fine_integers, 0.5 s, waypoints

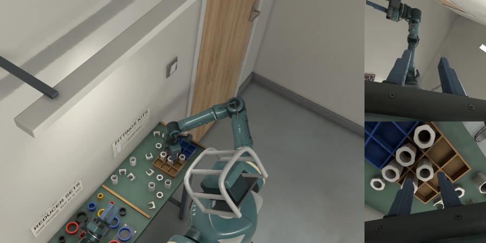R 435 -279 87, 0 0 -100, -85 53 0, 39. L 443 150 199, -1 -94 34, 19 33 92, 45. Base. Camera -111 683 1764, 29 -55 -78, -83 -55 8
43545,-27922,8700,15226,-27456,-61,3894,44311,15012,19927,12198,1097,-1766,4480,0,0,0

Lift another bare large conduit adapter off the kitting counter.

43992,-27148,8500,25928,-17699,63,3894,44253,15124,19929,12243,1052,-1746,4480,-47,-34,-2
